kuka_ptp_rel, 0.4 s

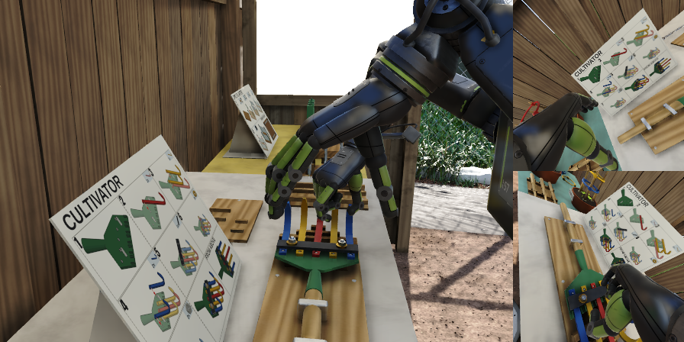R joints 118 40 -114 129 73 -47 55, 388 -48 103, -1 1 -100, 72 69 0, 29, tips 15 16 107, 16 78 108, 6 43 74, -10 40 63, -22 40 58. L joints 95 73 -52 118 86 -101 41, 403 329 272, 0 0 -100, -100 0 0, 96, tips 15 12 123, 21 -106 124, 4 -106 125, -13 -107 122, -28 -104 102. Torso joints 326. Base. Camera 406 814 451, 16 -95 -28, -99 -16 -1

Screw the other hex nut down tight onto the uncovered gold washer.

R: PTP_REL {A1 3.68, A2 -0.36, A3 0.20, A4 1.24, A5 -1.61, A6 -7.90, A7 14.59}
R: SET_ring({ring_x 0.0, ring_y -0.1, ring_z 2.0})
R: SET_little({little_x 0.4, little_y -1.1, little_z 2.0})
L: PTP_REL {A1 -0.23, A2 0.19, A3 -0.06, A4 0.22, A5 -0.06, A6 0.28, A7 0.05}
SET_torso({t1 1.7})
